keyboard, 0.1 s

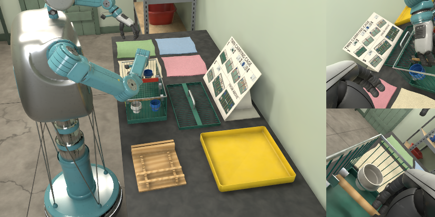R -133 970 1566, 4 100 1, -17 0 98, 10, tips 15 34 125, 21 59 125, 4 59 126. L -200 812 1764, 8 100 -3, -94 9 32, 56, tips 15 -12 125, 21 -82 126, 4 -82 126. Base. Camera 1855, 0 60 80, 100 1 0

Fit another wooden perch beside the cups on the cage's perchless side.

R> z4 index 0 2 0 middle 0 2 0 L> x1
